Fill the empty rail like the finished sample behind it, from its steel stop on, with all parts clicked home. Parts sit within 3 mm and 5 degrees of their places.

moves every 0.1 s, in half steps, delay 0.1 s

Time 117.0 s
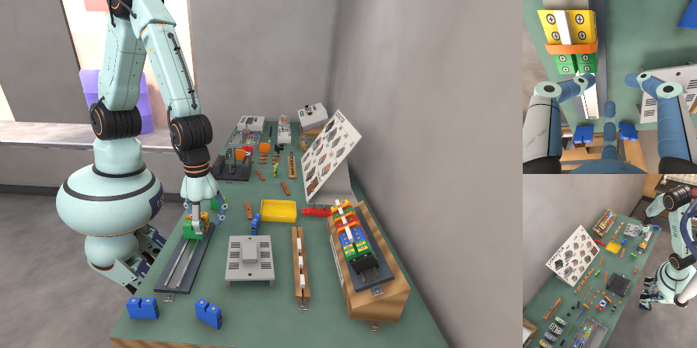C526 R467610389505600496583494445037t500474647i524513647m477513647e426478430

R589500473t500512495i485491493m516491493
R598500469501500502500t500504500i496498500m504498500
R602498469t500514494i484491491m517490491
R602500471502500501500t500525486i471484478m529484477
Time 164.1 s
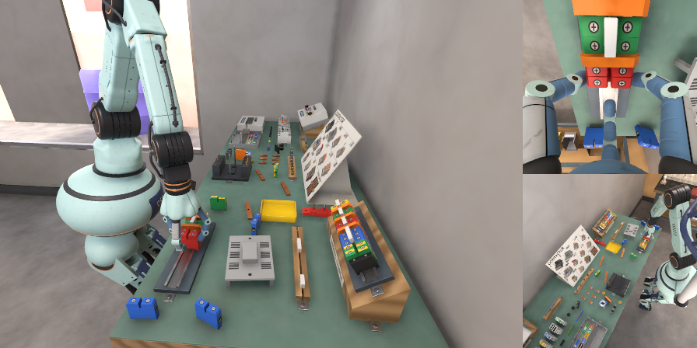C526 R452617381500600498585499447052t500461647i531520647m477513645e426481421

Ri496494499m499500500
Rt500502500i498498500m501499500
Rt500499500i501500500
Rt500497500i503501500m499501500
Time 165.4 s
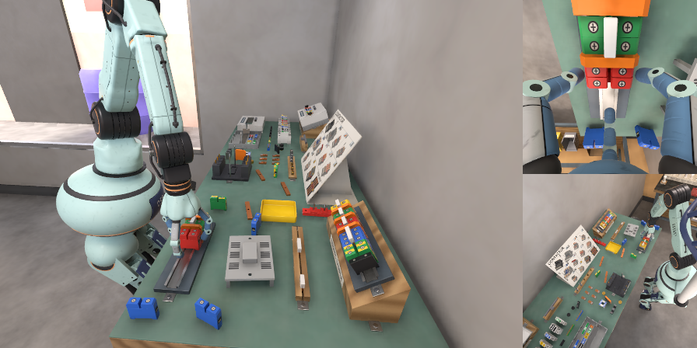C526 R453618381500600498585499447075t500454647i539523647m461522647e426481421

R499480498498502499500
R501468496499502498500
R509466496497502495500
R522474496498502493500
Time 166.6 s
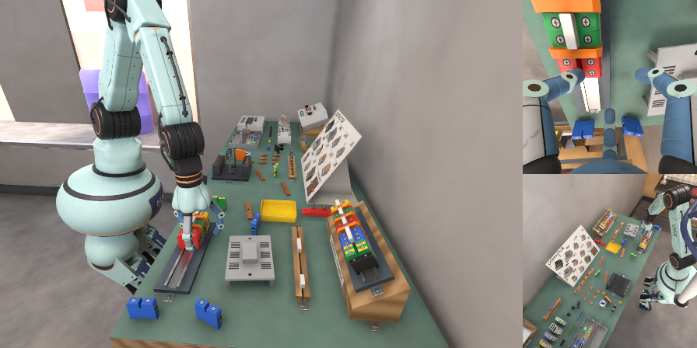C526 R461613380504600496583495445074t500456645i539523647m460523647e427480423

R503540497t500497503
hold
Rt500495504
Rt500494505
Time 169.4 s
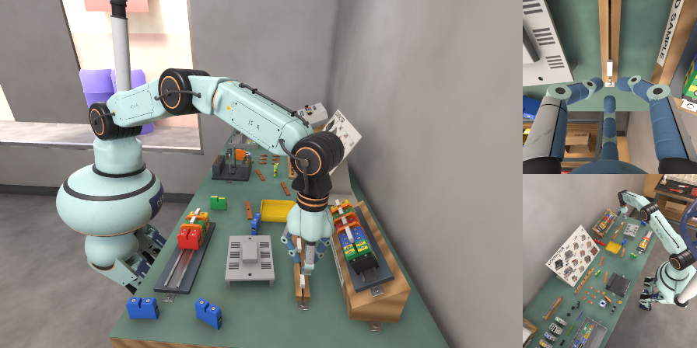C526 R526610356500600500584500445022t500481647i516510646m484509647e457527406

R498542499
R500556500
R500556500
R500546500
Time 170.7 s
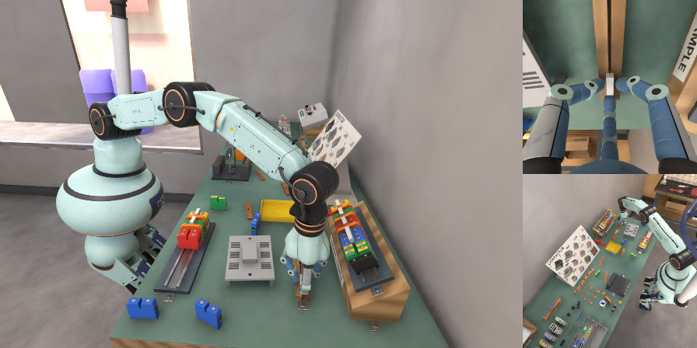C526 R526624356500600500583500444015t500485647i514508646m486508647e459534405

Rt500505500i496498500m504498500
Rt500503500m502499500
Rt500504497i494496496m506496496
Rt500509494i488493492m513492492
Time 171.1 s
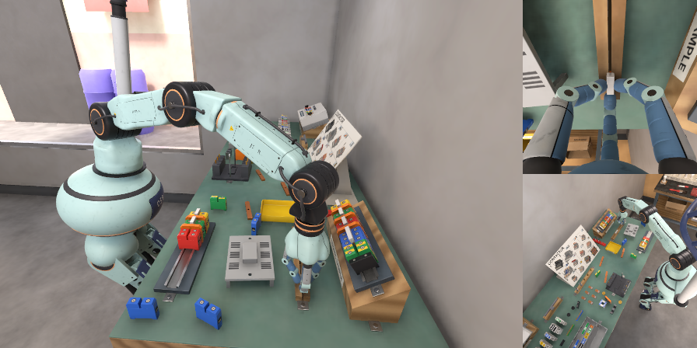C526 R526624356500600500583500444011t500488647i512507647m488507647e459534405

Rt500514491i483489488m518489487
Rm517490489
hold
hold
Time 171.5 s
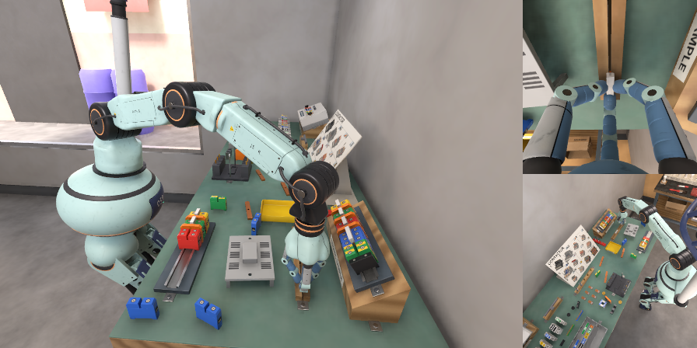C526 R526624356500600500583500444008t500489646i511506646m490505646e459534405

Rt500514493i483490489m517491489
hold
R500498500t500514492i483489488
R500492500i482489488m518490488
R500480500
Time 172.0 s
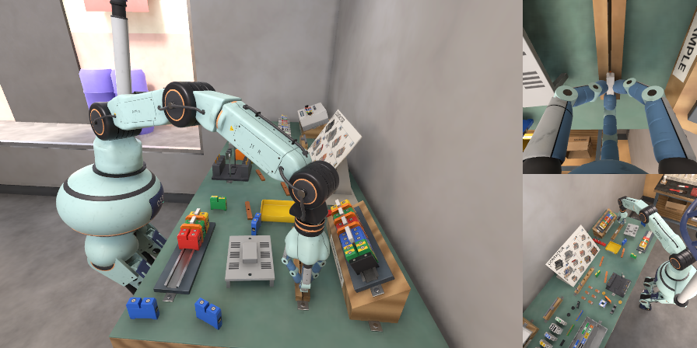C526 R526624356500600500583500444007t500489646i511507645m490506645e459534405

R500456500
R495432503
R479426509
R458432517500502500500
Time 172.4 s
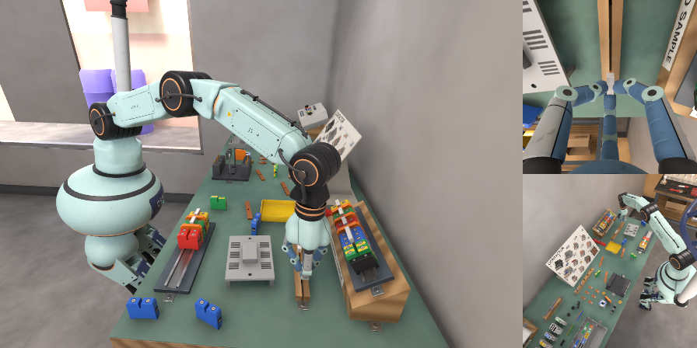C526 R524611357500600500583500444007t500489646i511507645m490506645e456524407

R432454527
R413478536500500500500
R401492541
R397498542
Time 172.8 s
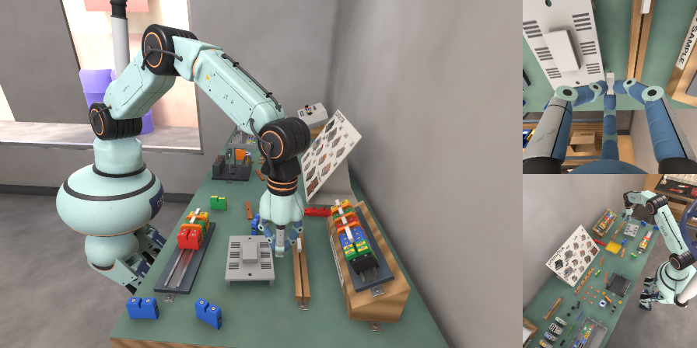C526 R509605363501600500583499444007t500489646i511507645m490506645e449506412

R397502542
R396502543
R396502543
R399502542
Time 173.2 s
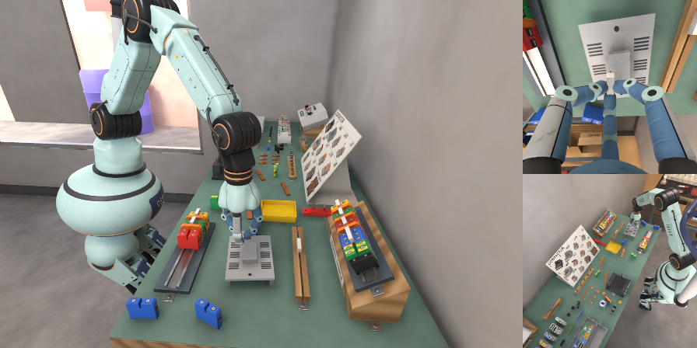C526 R484605373501600499583499444007t500489646i510507645m490506645e435487421

R399502542
R399500540i483488488m517490489
R404500539
R411502535
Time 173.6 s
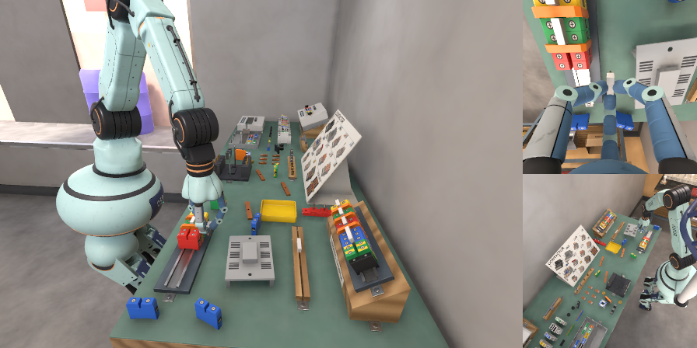C526 R463605382501600500583499444007t500489646i511507645m490506645e424477427

R434504527
R460508516
R481514507
R496516501501500502500
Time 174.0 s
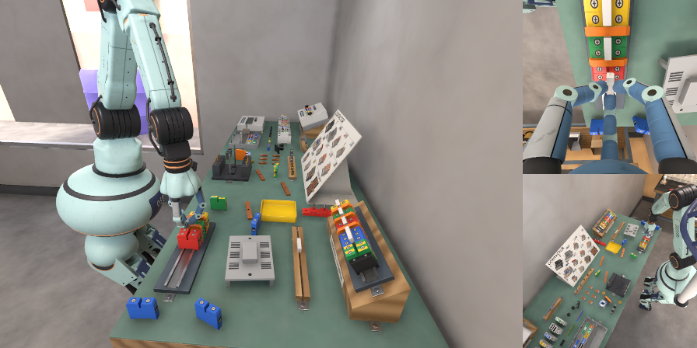C526 R452606386501600500583499444007t500489646i511506645m490506645e420475430

R500510500
R500504500
hold
hold
R502506499498498499500
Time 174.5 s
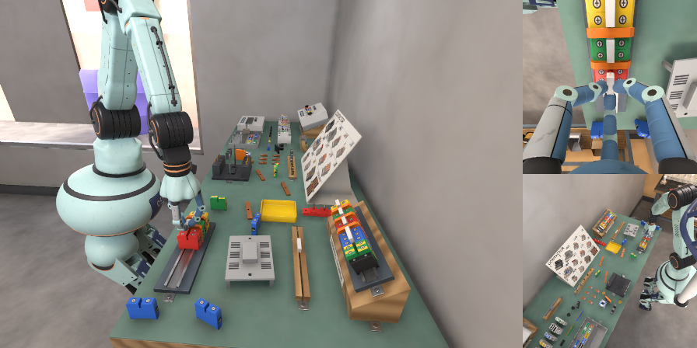C526 R452608386500600500583500444007t500489646i511506645m490506645e421475429

R502512499
R501516498500498500500
R500518500
R500520500
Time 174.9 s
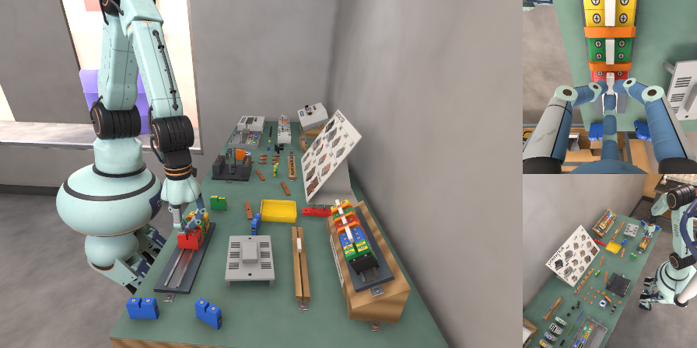C526 R452611386500600500584500445007t500489646i511506645m490506645e423477427

R500518500
R500512500
hold
hold
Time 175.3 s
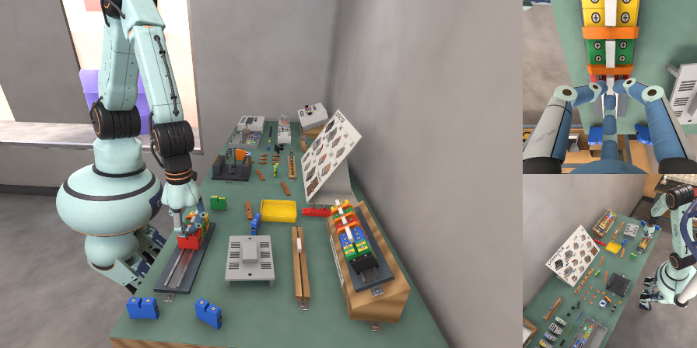C526 R452613386500600500584500445008t500488646i511506645m490506646e424478426

Rt500507497i491493495m509495495
Rt500501500i499500500m501500500
Rt500498500i502501500m498501500
R500506500t500496500i503502500m497502500
hold
Rt500497500m498501500
Ri502501500
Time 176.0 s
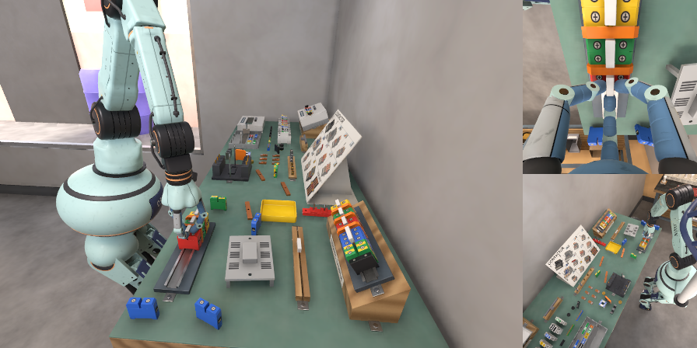C526 R452613385500600500584500445014t500486645i513508645m487507646e424478426

Rt500497501
R500500500i502501500
R500496500i502500501
R499488502t500497501i500499500
R499480502i500500501m499501500
R499478502499500502500i500500501m498501501
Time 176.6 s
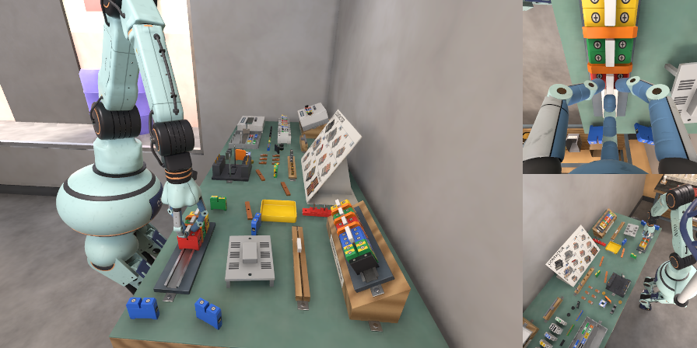C526 R452611386500600500584500445017t500483646i514508645m487508646e423477427

R501482504t500499501i501501501
R501488504m498501501
hold
hold
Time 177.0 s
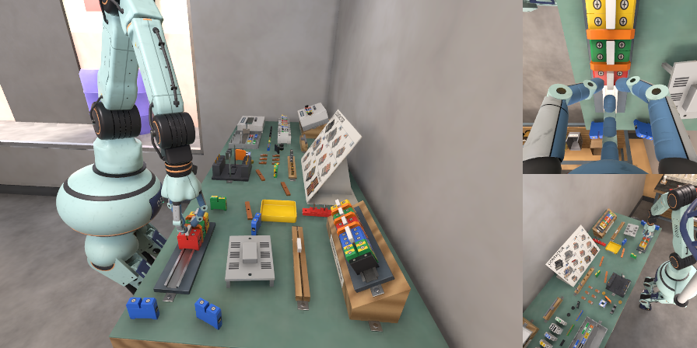C526 R452608386499600500584501445020t500482647i515509646m485509647e421476429

R502500501i501500500
hold
R499500502t500505500i496498500m504498500
R499498504i496498500
R500498506t500505500m505498500
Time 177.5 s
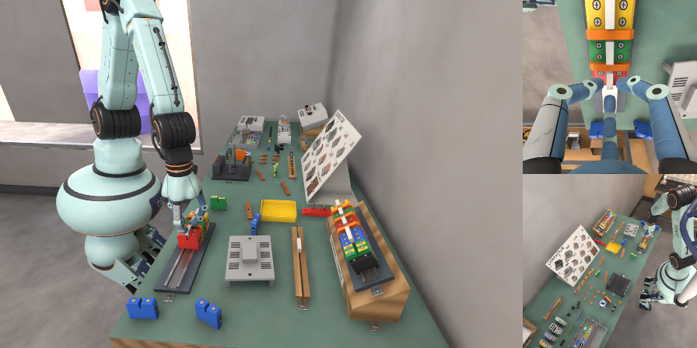C526 R452608387499600500584501445017t500484647i515508646m486508647e421475429

R500500506t500505500i496498500m505497500
R501504504t500505500i496498500m505497500
Rt500505500i496498500m505497500
R500504500t500506500i496497500m505497500
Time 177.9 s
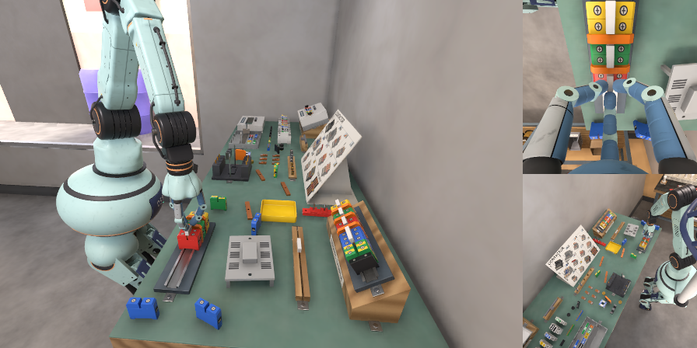C526 R453608388499600500584501445005t500490647i510506647m491505647e421475430

R500504500t500505500i496497500m505497500
R500510500i496497500
R500520500t500503499i498499499m503497498
R498530499t500514493i485492491m516491490
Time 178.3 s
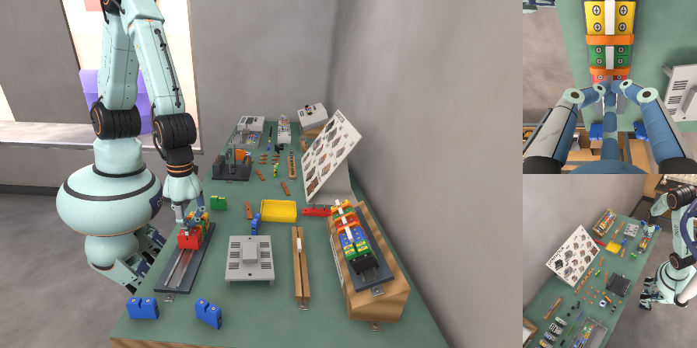C526 R453609388499600499584500445000t500493648i508504648m494504648e422476429

R498538499t500530478i467481468m535480467
R500542500t500541462i457474443m545473441
Rt500541459i456474438m545472436
Rt500540461i457474440m544472438
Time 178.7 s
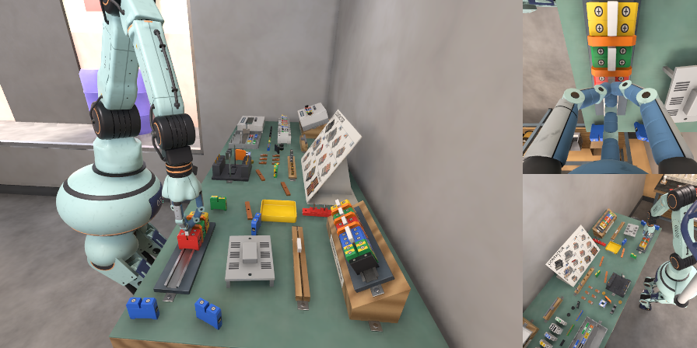C526 R452610388499600499584500445000t500497645i505504645m496505645e422476429

Ri457474441
Rt500540462m544473439
R503524497t500535470i461477452m540475450
R503500497t500509491i482489482m519487481
R503484503500498500500t500475502i516509501m486506500
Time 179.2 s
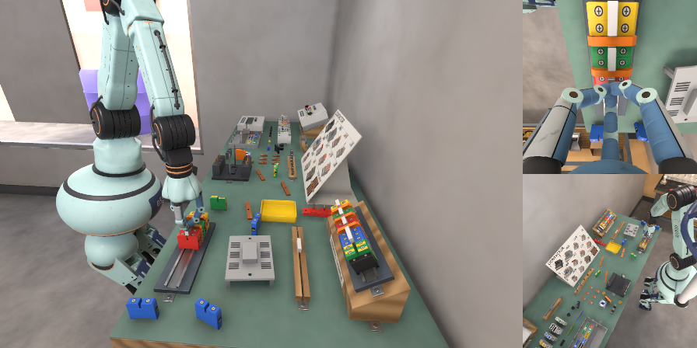C526 R452610388499600500584501445000t500496645i506503645m496504645e422476429

R503476513500494500500t500454502i541524501m457523501
R505462535500484500500i540525503m458525503
R509442563500468500500t500469500
R512436589500456500500
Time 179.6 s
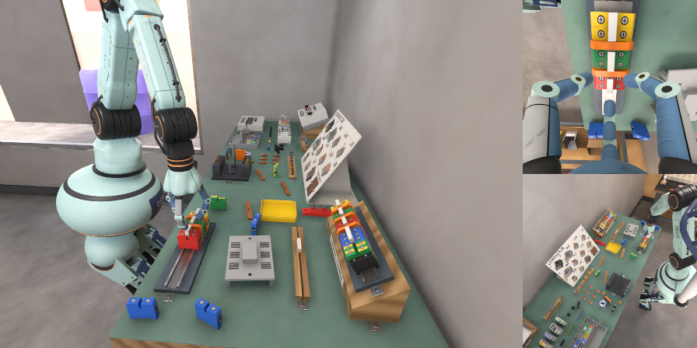C526 R453603393499600500588501453074t500454647i539522647m462522647e416471437

R512448603500450500500
R513466610502448501500i502501500
R513486610502446501500
R515498608502446501500
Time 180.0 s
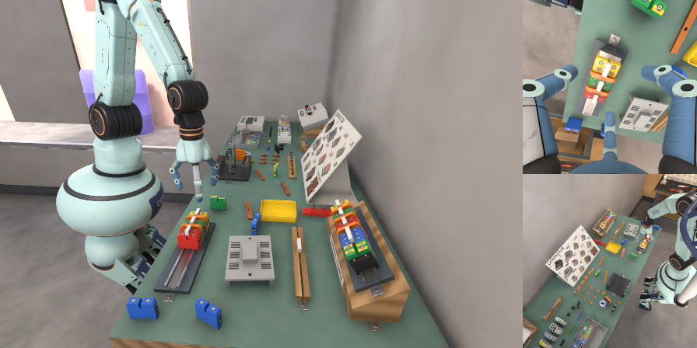C526 R456593415499600499599500489092t500445646i547527646m453527647e406466450

R515500610504446501500
R516500613504444501500
R517500611502444499500
R514502612502446499500
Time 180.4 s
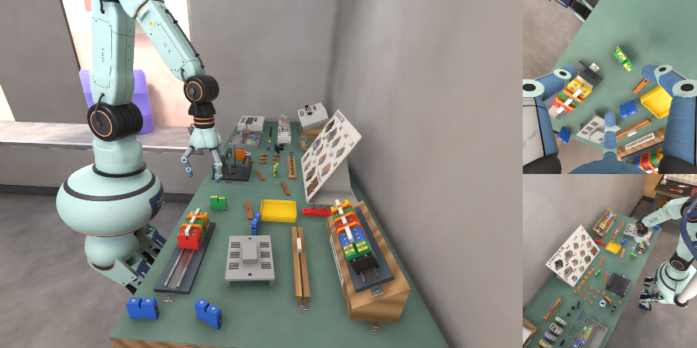C526 R459593436499600499597501525093t500445646i547527646m453527647e403466454

R514502612502446501500
R516500613502444501500
R517500611504444501500
R515500610504446499500
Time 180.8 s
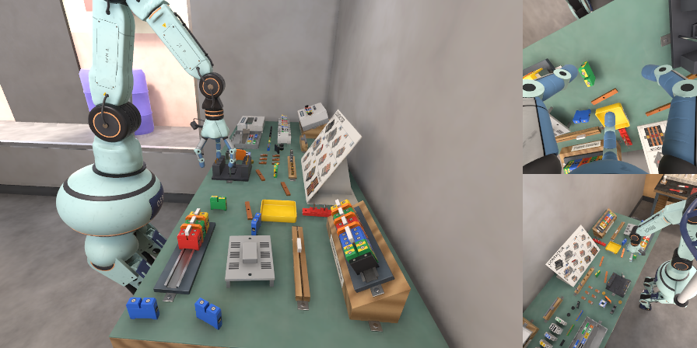C526 R463593462499600498576501565093t500445646i547527646m453527647e405466457

R516502613502446499500
R516500613502446501500
R514500612502444501500
R516502613502444501500
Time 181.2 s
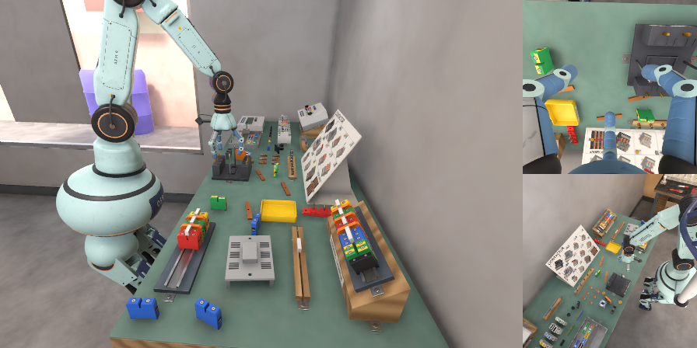C526 R466593487500600499544501590093t500445646i547527646m453527647e411468463

R515502610502446501500
R517500611504446501500
R517500611502446501500
R516504613502446501500
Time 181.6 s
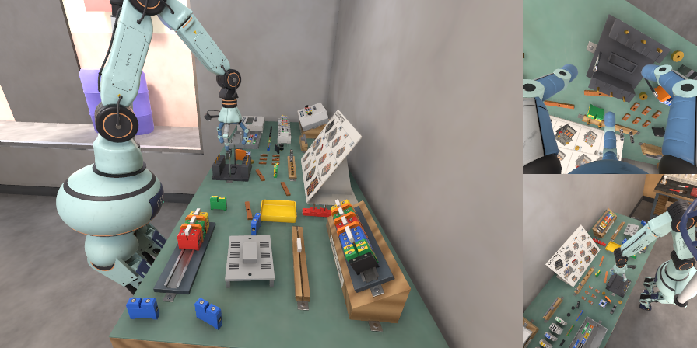C526 R470593510500600499504501600093t500445646i547527646m453527647e419472473

R514510612502446499500
R515526610502446499500
R517546611502444501500
R516560604502448501500
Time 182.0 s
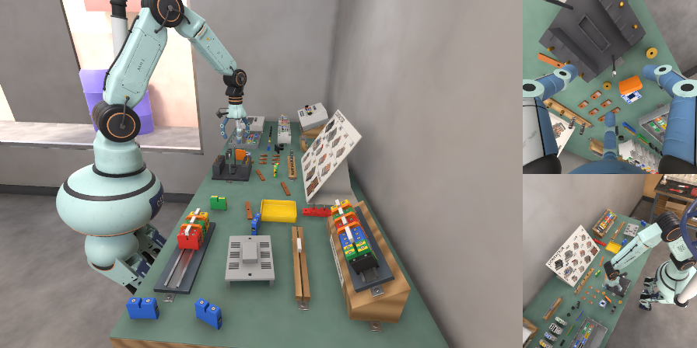C526 R473597535500600499464501593093t500445646i547527646m453527647e427481488

R515562596502454499500
R510552574502464499500
R506532543502478499500
R503516519502490499500
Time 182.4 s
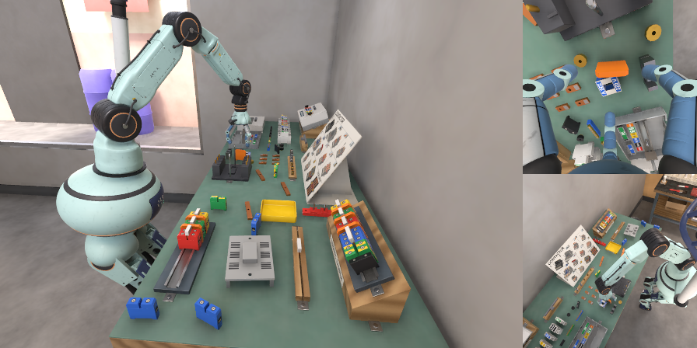C526 R475609553500600499437500577093t500445646i547527646m453527647e433492500

hold
R500500500
R500500500500500500500
hold
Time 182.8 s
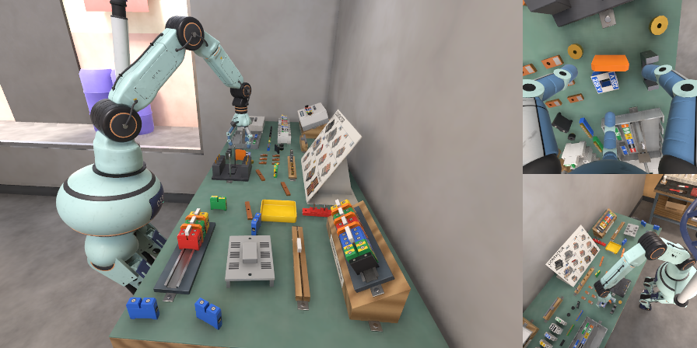C526 R475610554500600500435500576093t500445646i547527646m453527647e433492500

hold
R502516501t500512500i490494500m510494500
R502532501t500513500
R502542501t500512500i490494500m510494500
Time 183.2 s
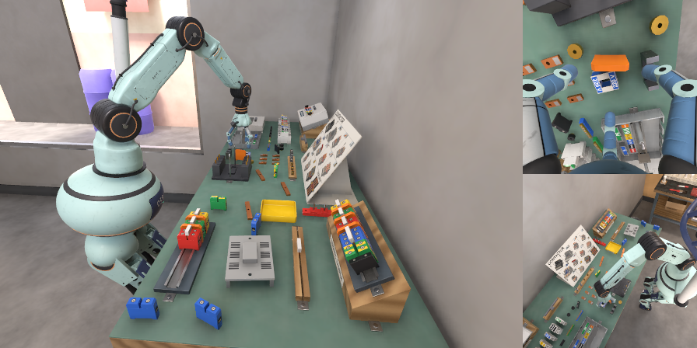C526 R476612554500600500435500576084t500451647i543525647m457525647e434494502

R500544500t500503500i498499500m502499500
R500534500t500504499i494497499m506496499
R500520500t500504500i496498500m504497500
R500508500t500505500
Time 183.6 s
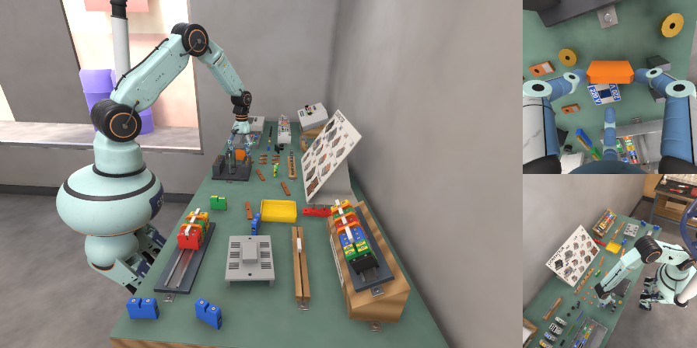C526 R476620554500600500435500576069t500458646i537521646m463522647e436497504

Rt500501500m502499500
Rt500506499i491493498m508496498
Rt500511497i485489496m514492496
Rt500513497i484489495m514492495
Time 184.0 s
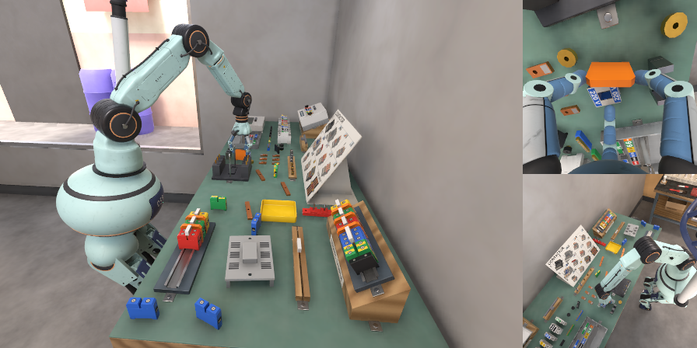C526 R476620554500600500435500576061t500460646i534521646m470517646e436498504

Rt500516496i483487494m512493496
R500494500i486485495
R500480500t500514497i489483496m502499500
R500454500t500510498i494484497m496502502
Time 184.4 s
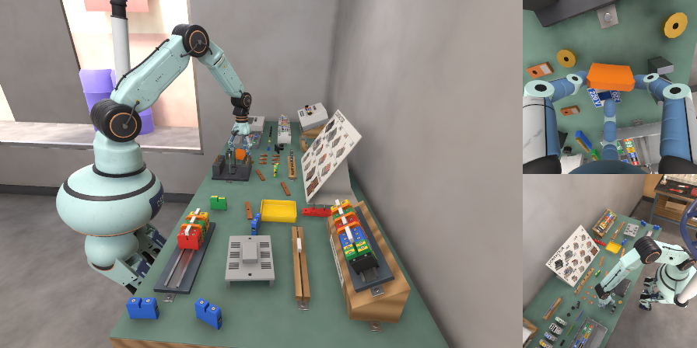C526 R476620554500600500435500576047t500462646i529524646m483510641e436497503

R500432500t500507499i497486499m493504504
R499418498t500506499i499488499m491505503
R498412491499504502500t500505499i499491499m492504502
R496414470499514502500t500505499i498493499m494504501
